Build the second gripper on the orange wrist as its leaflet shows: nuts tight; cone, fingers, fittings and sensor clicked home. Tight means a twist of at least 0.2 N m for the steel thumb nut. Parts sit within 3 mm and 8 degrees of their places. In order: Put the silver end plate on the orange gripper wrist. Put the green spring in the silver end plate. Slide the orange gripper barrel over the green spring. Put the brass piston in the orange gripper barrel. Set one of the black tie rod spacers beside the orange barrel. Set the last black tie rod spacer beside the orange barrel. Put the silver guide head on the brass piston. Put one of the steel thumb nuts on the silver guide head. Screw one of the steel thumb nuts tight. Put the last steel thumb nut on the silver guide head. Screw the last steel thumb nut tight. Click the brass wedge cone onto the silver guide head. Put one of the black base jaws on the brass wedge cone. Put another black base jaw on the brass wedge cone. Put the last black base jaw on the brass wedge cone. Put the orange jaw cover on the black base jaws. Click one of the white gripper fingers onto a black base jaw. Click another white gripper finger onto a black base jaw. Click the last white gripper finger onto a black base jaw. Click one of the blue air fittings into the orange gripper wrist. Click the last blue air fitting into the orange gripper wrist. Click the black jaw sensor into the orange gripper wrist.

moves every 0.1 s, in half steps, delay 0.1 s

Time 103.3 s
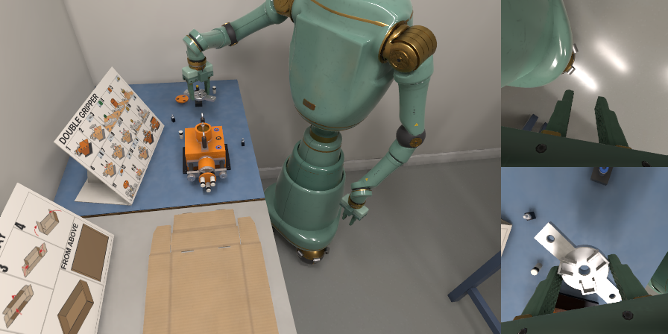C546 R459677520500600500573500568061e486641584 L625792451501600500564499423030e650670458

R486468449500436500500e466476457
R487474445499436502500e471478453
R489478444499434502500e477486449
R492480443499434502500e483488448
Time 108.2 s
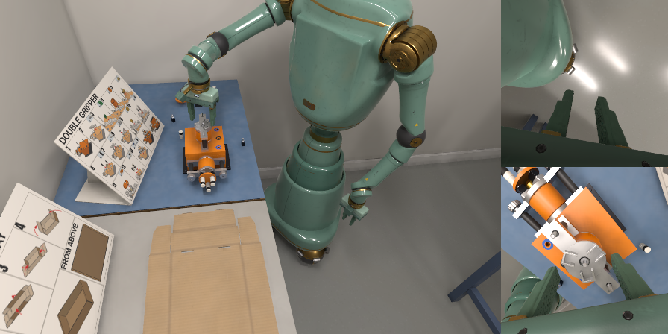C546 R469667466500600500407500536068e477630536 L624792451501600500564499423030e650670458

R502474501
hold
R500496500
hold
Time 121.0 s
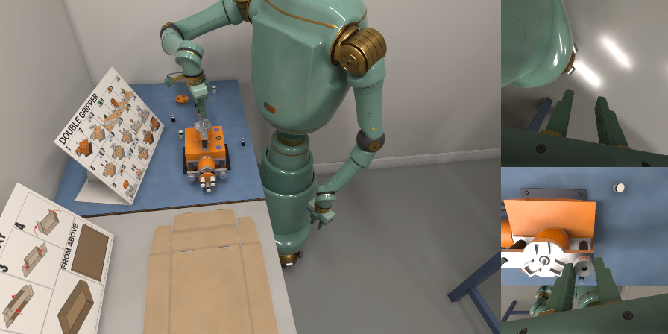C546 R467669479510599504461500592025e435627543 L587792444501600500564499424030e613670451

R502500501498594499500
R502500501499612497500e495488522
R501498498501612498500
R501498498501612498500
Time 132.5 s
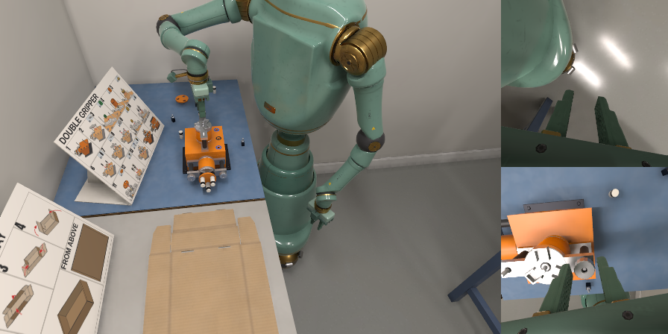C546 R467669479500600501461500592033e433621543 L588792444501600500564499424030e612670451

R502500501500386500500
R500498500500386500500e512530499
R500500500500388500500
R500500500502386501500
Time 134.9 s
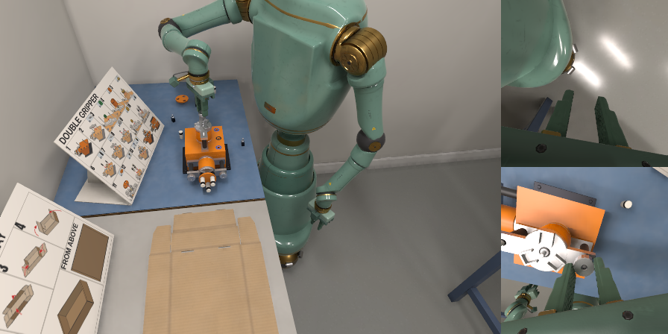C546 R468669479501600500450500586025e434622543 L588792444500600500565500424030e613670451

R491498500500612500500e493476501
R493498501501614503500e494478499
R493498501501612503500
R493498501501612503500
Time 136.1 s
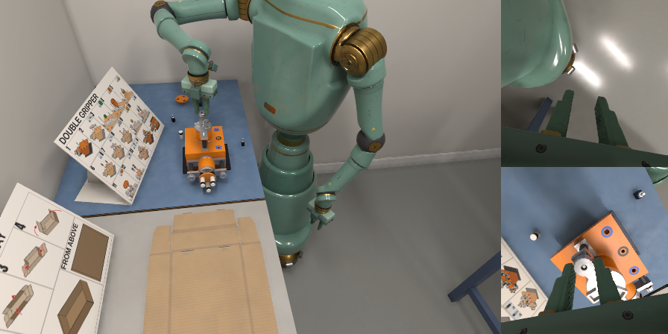C546 R467669479500600499593500463025e430607542 L588792444500600500565500424030e613670451

R498498504501612498500
R498498504500612500500
R499498502500612500500
R499498502498596499500
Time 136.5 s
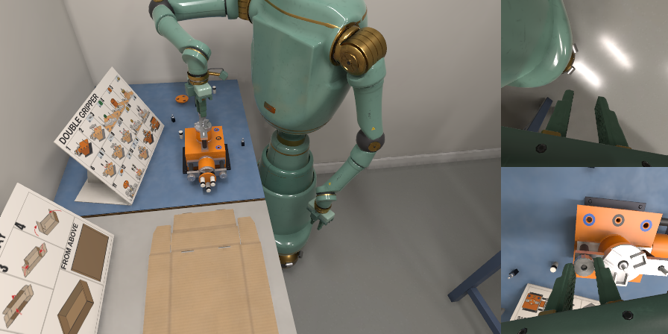C546 R467669479500600500537500407025e430603541 L587792444501600500564499424030e612670451

R499498502498554499500
hold
hold
R500498500500500500510
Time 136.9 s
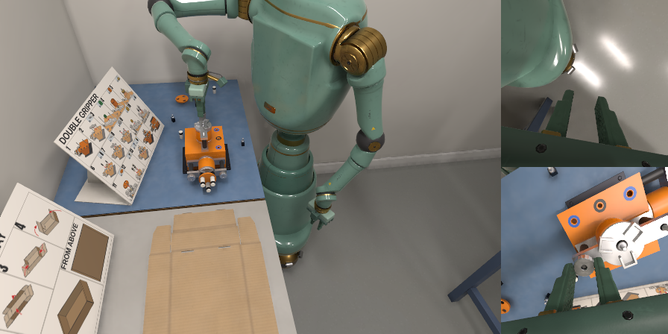C546 R467669479500600500493500400025e430600540 L587792444500600500564500424030e612670451

R500498500500500500508
hold
hold
R500500500500496500500
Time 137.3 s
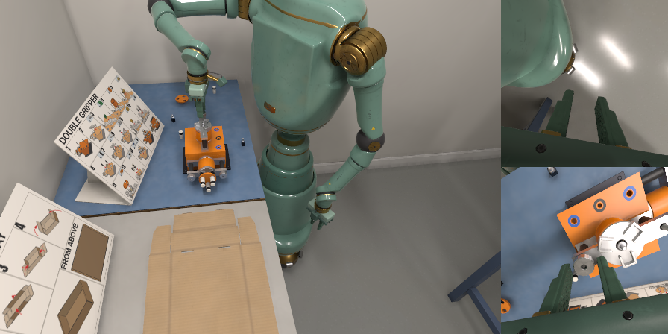C546 R467669479500600500493500400033e430600540 L587792444501600500564499424030e612670451

R500500500500462500500e500516504
R502500501500420500500
R501500503500398500500
R500500500499392502500
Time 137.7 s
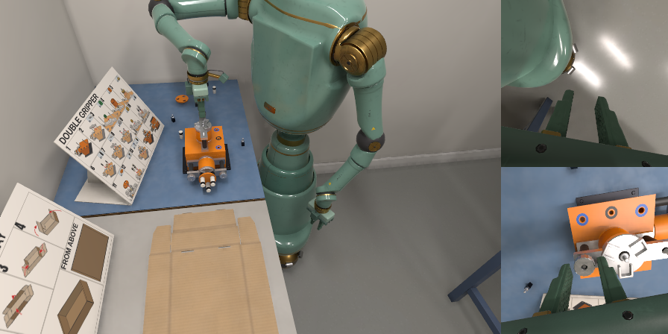C546 R467669479500600500532500405033e430603541 L587792444501600500564499424030e613670451

R500500500499392502500
R500500500500390500500
R502500501502390501500e503524504
R500500500502392501500
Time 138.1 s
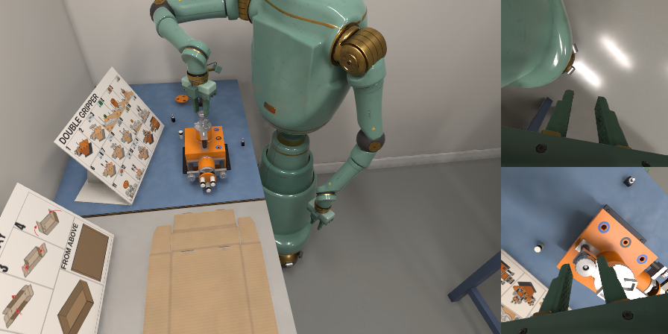C546 R467669479500600499591499459033e430607542 L588792444501600500564499424030e613670451

R500500500500390500500
R500500500500390500500
R502498501499392502500
R500498500499390502500e505524503
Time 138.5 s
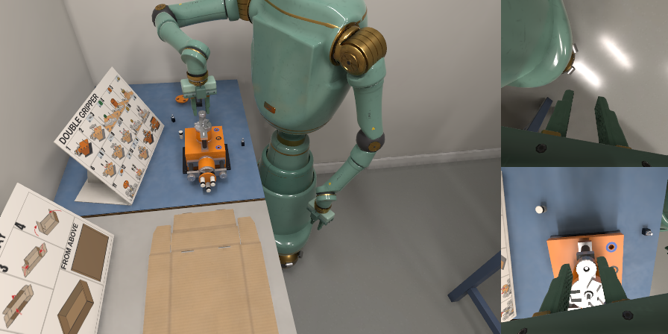C546 R467669479501600500592499539033e431611543 L587792444501600500564499424030e612670451

R499500502502392501500
R500500500502392501500
R500500500499390502500
R502500501500390500500e508528502
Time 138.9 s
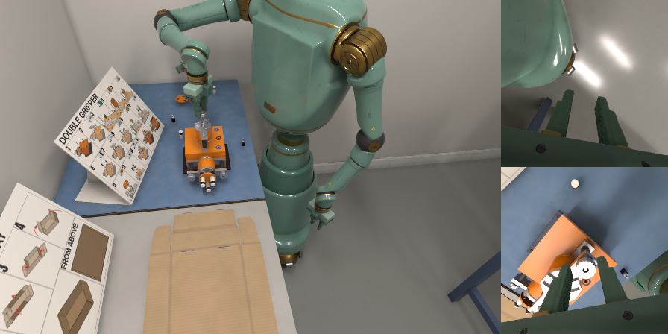C546 R467669479501600500534500594033e432616543 L587792444501600500564499424030e612670451

R500500500500392500500
R500500500500392500500
R500500500499390502500
R500500500499392502500e509526500
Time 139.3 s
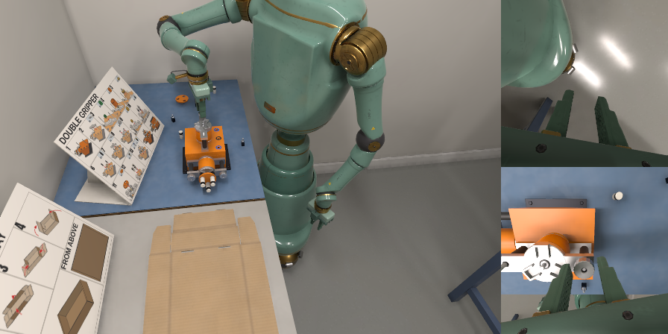C546 R467669479501600500454500589033e433621543 L587792444501600500564499424030e612670451

R500500500499392502500
R502500501502390501500
R502500501502390501500e512528499
R500500500500390500500
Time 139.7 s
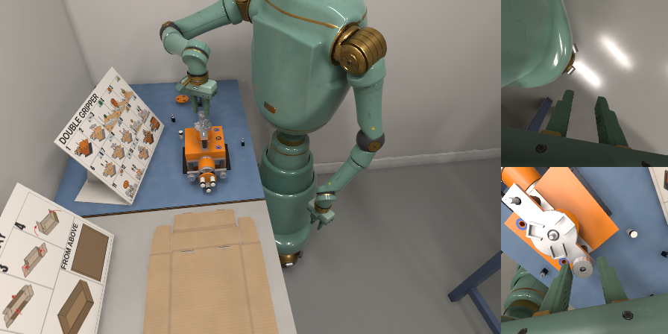C546 R467669479500600501404500526033e435626543 L587792444501600500565499424030e612670451

R499500502500392500500
R499498502499392502500e514528499
R500498500499392502500
R501500498500394500467
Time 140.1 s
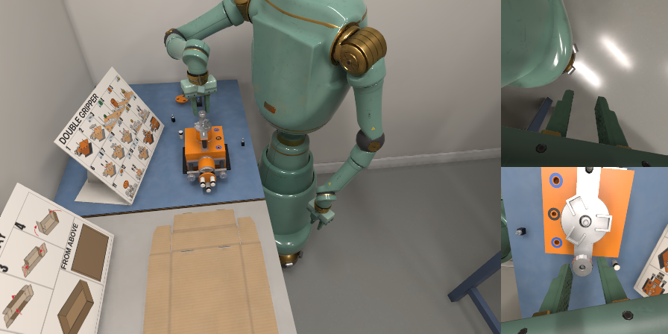C546 R467669479500600500415500447033e438632543 L587792444501600500564499424030e612670451

R500500500502428501500
R496500498501472503500
R498500499500494500500
R498500499500504500500
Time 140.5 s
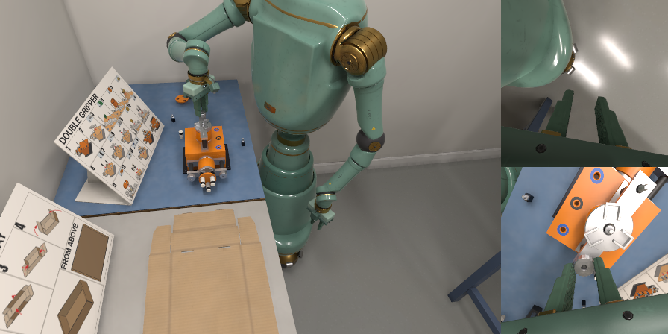C546 R467669479500600500445500417025e440636543 L588792444500600500564499424030e612670451

R498500499500538500500e497496501
R498500499500582500500
R498500499500606500500
R496500498500612500500e486472501
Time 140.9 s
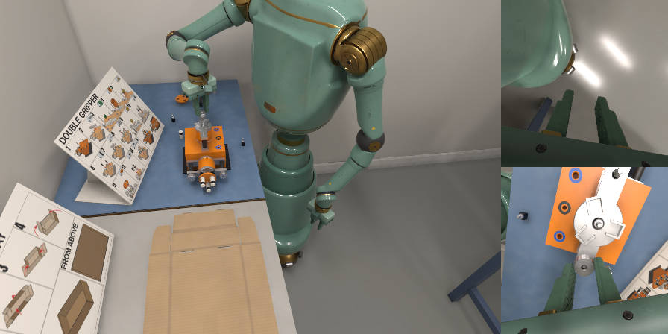C546 R467669480500600500417500444025e439634543 L588792444500600500564499424030e612670451

R496500498500612500500
R496500498499614502500
R496500498499612502500
R495500497500612500500e488476501
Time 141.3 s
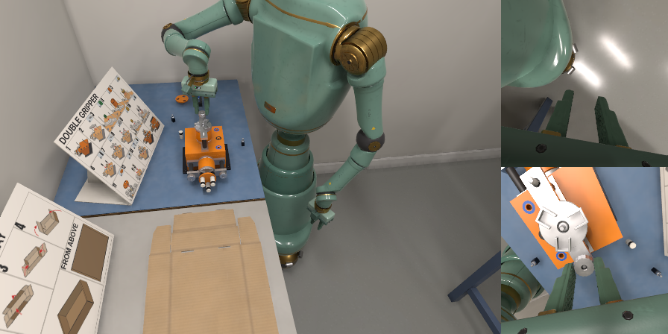C546 R467669480500600500402500522025e436628543 L588792444500600500564499424030e612670451

R494500499500614500500
R494500499499614502500
R494500499499614502500e493476501
R494500499499614502500
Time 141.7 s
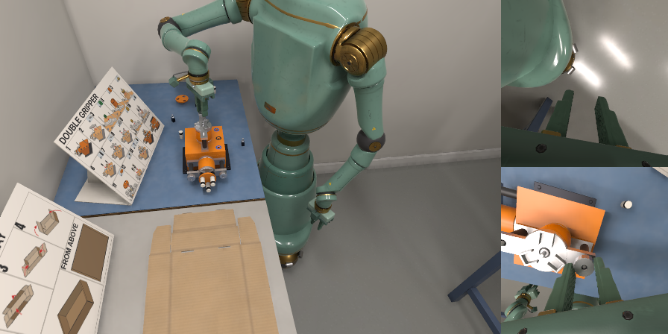C546 R468669479501600500450500587025e434622543 L588792444500600500565499424030e613670451

R494500499499612502500
R493500501500612500500
R493500501500614500500e493478501
R493500501502612501500
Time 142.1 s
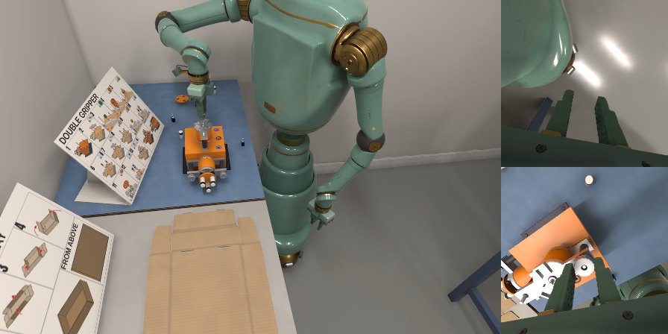C546 R468669479501600500529500596025e432617543 L588792444500600500565500424030e612670451

R495500502502612501500
R495500502502612501500
R495500502502612501500e496480498
R495500502502612501500
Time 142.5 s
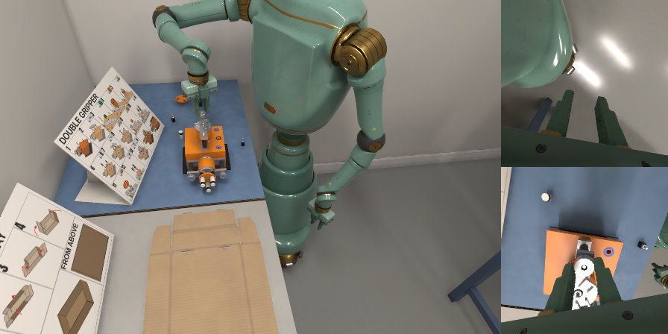C546 R467669479501600499590499543025e431612542 L588792444500600500565499424030e613670451

R496500503500612500500
R496500503500612500500
R496500503500614500500
R496500503500612500500e497484501
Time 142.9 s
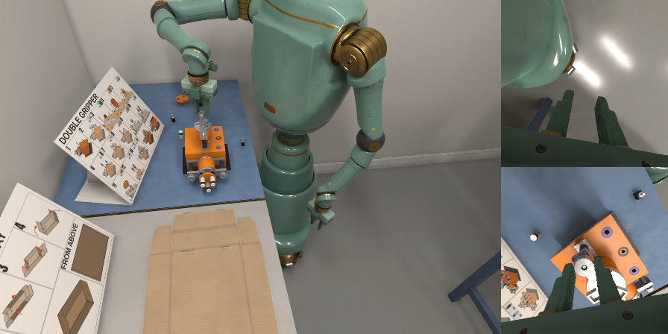C546 R467669479500600499593500463025e430608542 L587792444500600500564500424030e612670451

R498500504500612500500
R498500504500612500500
R499500502498612499500
R499500502498610499500
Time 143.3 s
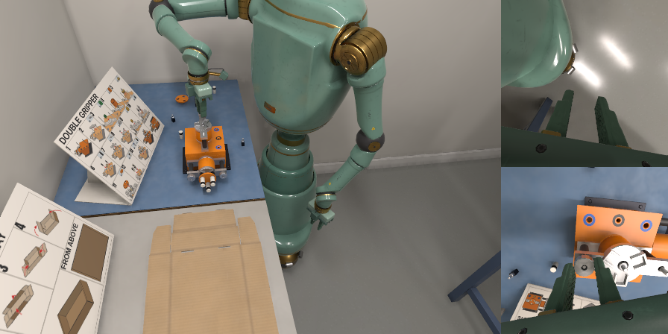C546 R467669479499600500537500407025e430604541 L587792444500600500564500424030e612670451

R499500502498576499500
R499500502500530500500
R500500500500508500500
hold
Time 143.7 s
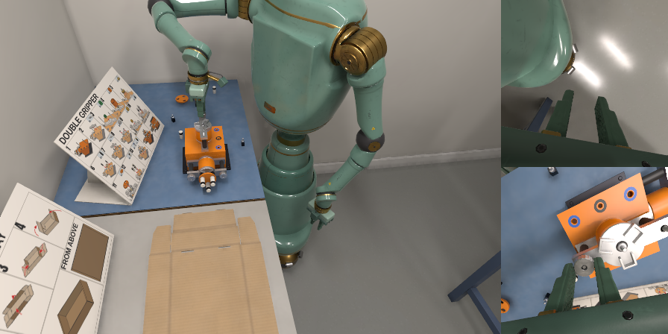C546 R467670479500600500494500400025e430601540 L587792444500600500564499424030e612670451

R500500500500502500510
R500500500500500500508
R500500500500498500500
R499500502500466500500
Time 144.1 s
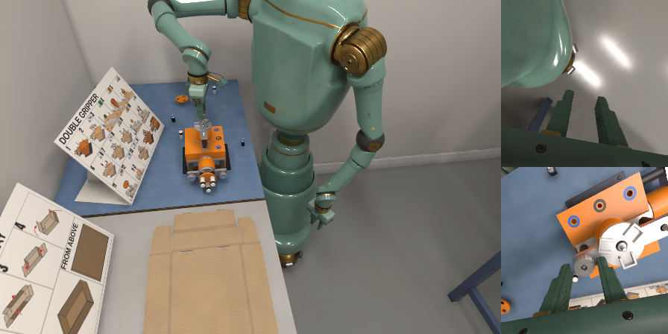C546 R467670479500600500493500400033e430601540 L587792444501600500564499424030e612670451

R500498500500424500500
R500498500500402500500e501524507
R500500500500396500500
R499500502500394500500
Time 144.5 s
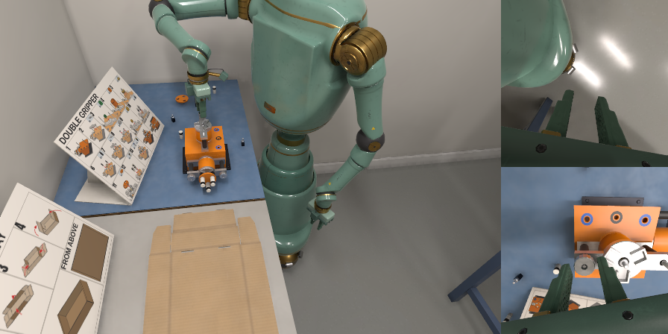C546 R467669479500600500548500412033e430603541 L587792444501600500564499424030e612670451

R500500500502396501500
R502500501502396501500
R500500500500398500500
R500500500500398500500e503526506
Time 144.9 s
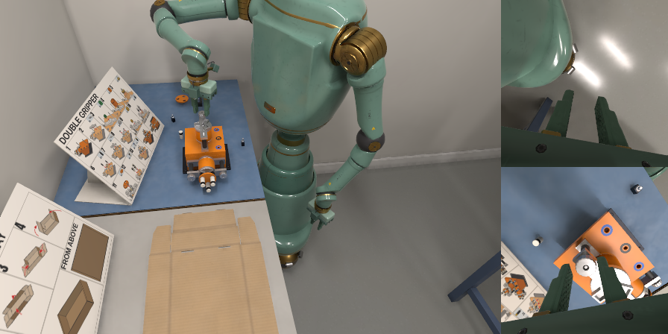C546 R467669479500600500596500472033e430607542 L587792444501600500564499424030e612670451

R500500500499396502500
R502500501499396502500
R500500500500396500500
R500500500502396501500
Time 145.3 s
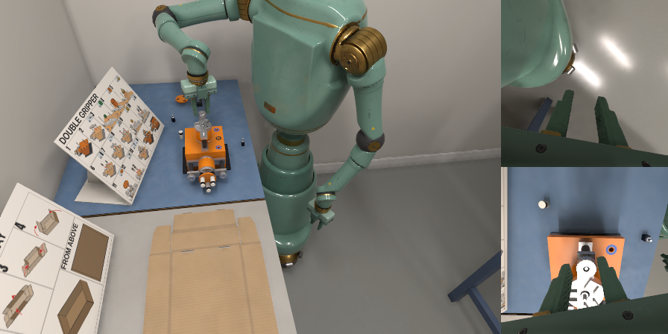C546 R467670479500600499588500548033e431612543 L587792444501600500564499424030e612670451

R500500500502400501466
R502500501500432500500
R498498499499472502500e501510503
hold
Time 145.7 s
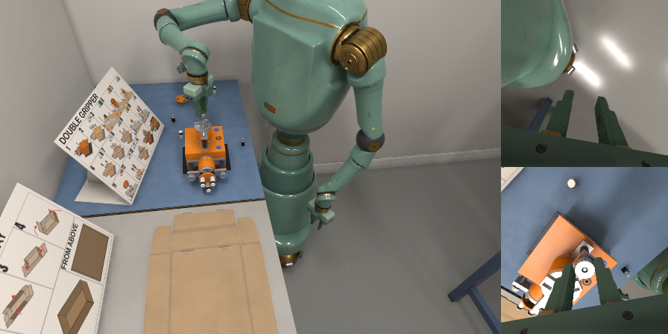C546 R467670479501600501546499589026e432615543 L587792444500600500564500424030e612670451

R498498499499504502500
R498498499497528501500
R498498499497558501500
R498498499499576502500
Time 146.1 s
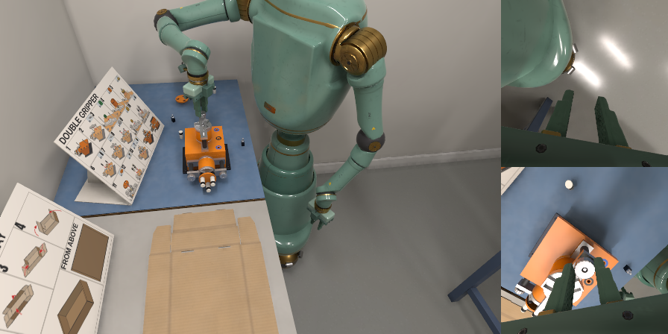C546 R467670480501600500557499582026e432615543 L588792444501600500564499424030e613670451

R498498499500580500500
R498498499500580500500
R498498499500582500500e498490499
R497500496499582502500
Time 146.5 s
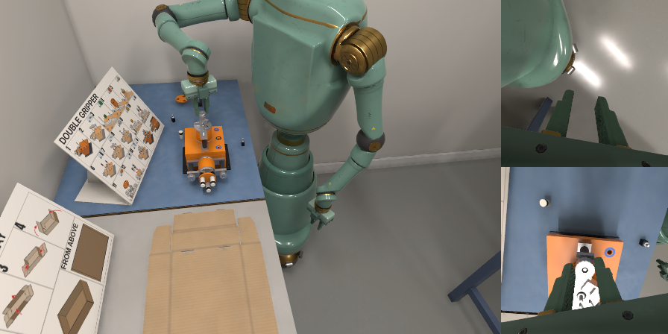C546 R467670480501600501592499538026e431612542 L588792444500600500564499424030e612670451

R497500496497582501500
R496500498497582501500
R496500498500582500500
R496498500500582500500
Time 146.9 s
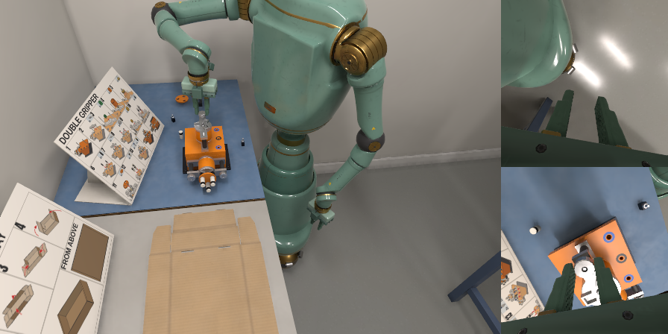C546 R467670479500600500598500481026e430609542 L588792444500600500565500424030e612670451

R496498500500582500500
R496498500499582502500
R496500500499582502500e499488497
R497500501500582500500
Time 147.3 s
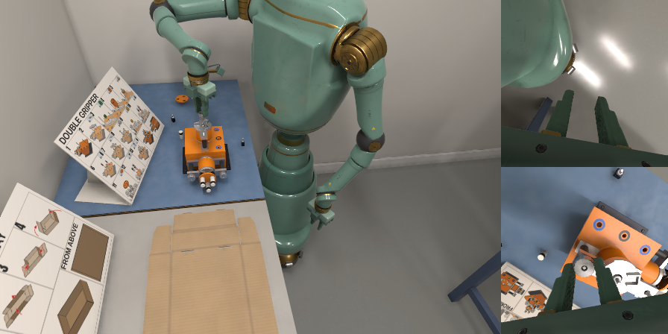C546 R467670479500600499571500430026e430606541 L587792444500600500565500424030e612670451

R499500502500582500500
R499500502500582500500
R499500502500580500500
R499498502500554500500
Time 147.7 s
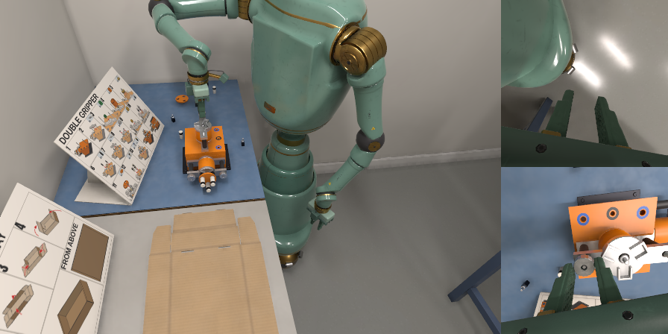C546 R467670479500600500519500402026e430603540 L587792444501600500564499424030e612670451

hold
R502498501500506500500
hold
hold
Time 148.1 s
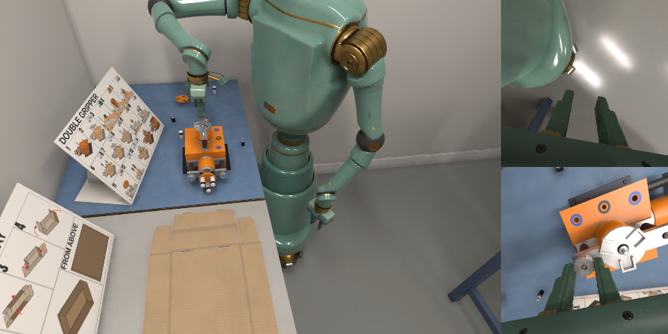C546 R467670479499600500503500400025e430601540 L587792444501600500564499424030e612670451

R502498501500500500510
R502498501500500500508
R500498500
R499482502
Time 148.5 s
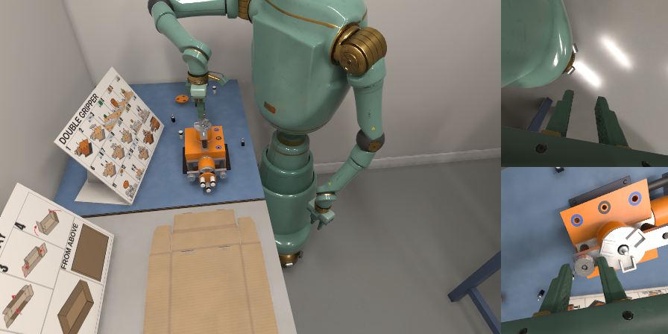C546 R467670479499600500503500400033e430601540 L587792444501600500564499424030e612670451

R497462505
R484460525499486497500e496486541
R469472554499468497500
R453496579502452496500
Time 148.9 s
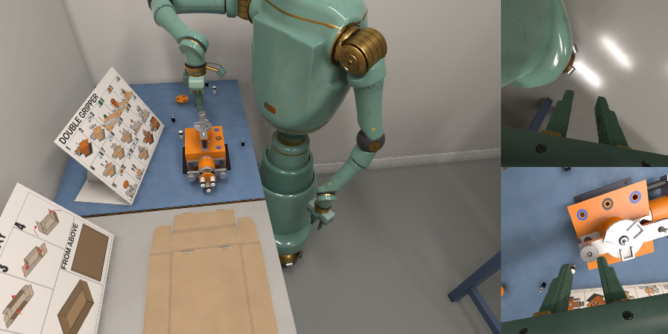C546 R464663483500600499510499401033e429598544 L588793444500600500564500424030e612670451

R445514589502442496503
R443522585502440496500
R439524579504438497500
R435522570505438498500
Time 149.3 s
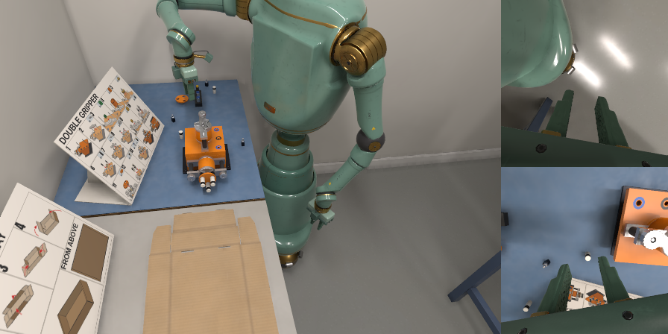C546 R452666501503600500550499414036e431601568 L587792444501600500565499424030e613670451

R434522562505438498503
R436520556505438498500
R434520551505438498500
R431518547505438498500
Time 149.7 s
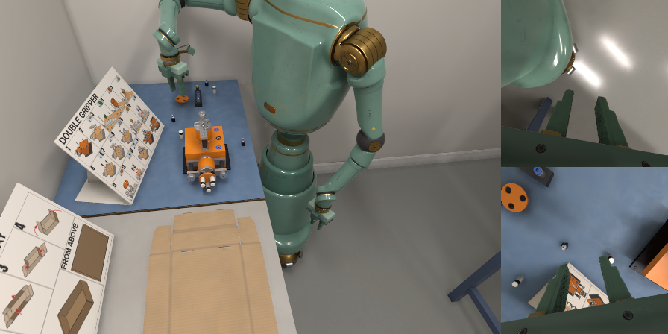C546 R438670514504600505584500446039e436603582 L587792444501600500564499424030e613670451

R432520545505438498503
R432518543504438500500
R431518540504438502500
R430518542505436503500
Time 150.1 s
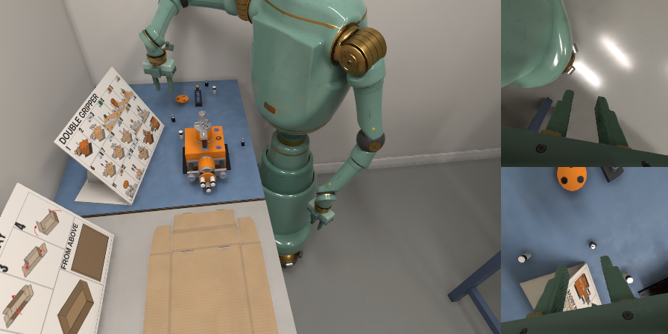C546 R423675524502599510599499489042e439604587 L587792444501600500564499424030e613670451

R429518539505436503500
R429518539505438503500
R426518540505438503500
R426518540504438502500
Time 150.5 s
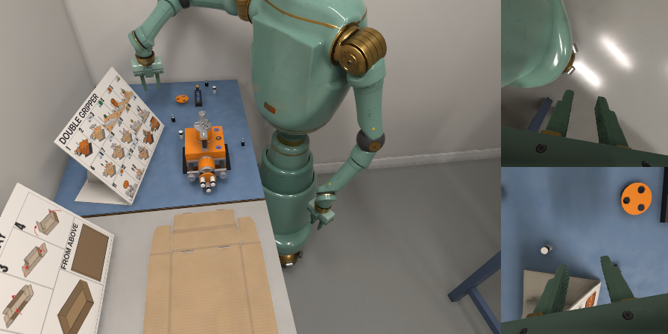C546 R408679533496599513593499536042e440605589 L587792444501600500564499424030e613670451

R426520540503438504500
R421520541503436506500
R418520542503438506500
R415522543502438505500
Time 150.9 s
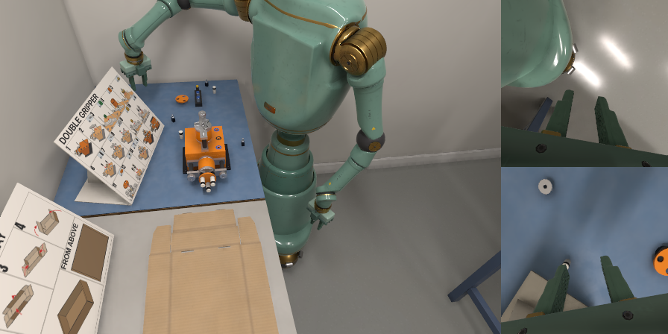C546 R391683542488599512567499574042e441607589 L587792444501600500564499424030e613670451

R413522544502440505500
R417522544502444505500
R423522538501452507500e488512475
R435522531499462506500
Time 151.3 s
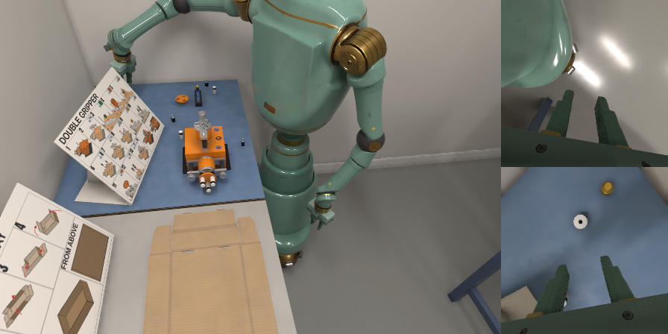C546 R373689552482598507530499595042e440610587 L587792444501600500564499424030e613670451

R446522523500472504500
R464524517501484503500
R476522507499492502500
R489514503
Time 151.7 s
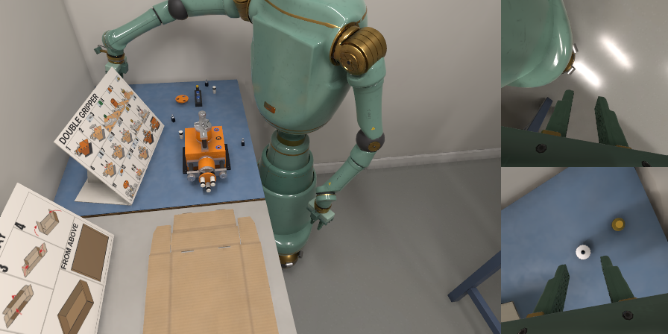C546 R363694558480598503512499599042e437613580 L587792444501600500564499424030e612670451

hold
hold
R499500497
R499500497
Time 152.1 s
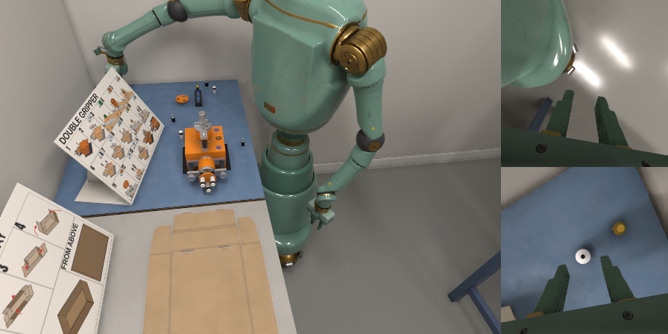C546 R362695558480598503512500599042e437615578 L587792444501600500564499424030e612670451

R499508497
R496526495
R492542493499500502500
R496546495
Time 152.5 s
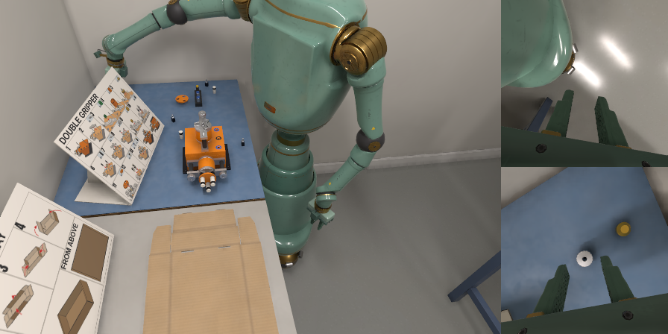C546 R361699557479598502512500599042e437617576 L588792444501600500564499424030e612670451

R498542499
R502530501
R502520501
R500512500
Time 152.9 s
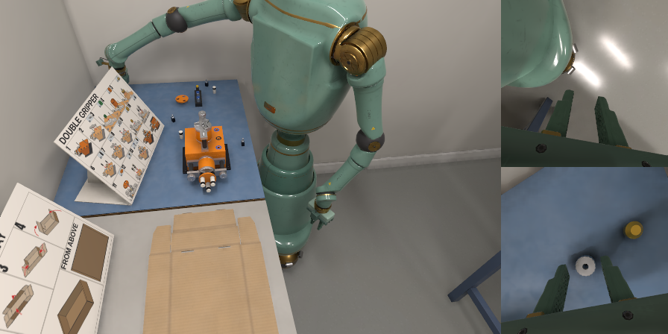C546 R361707557479598502512500599042e436622570 L587792444501600500564499424030e612670451

hold
hold
R500500500500500500460
R500500500500500500460
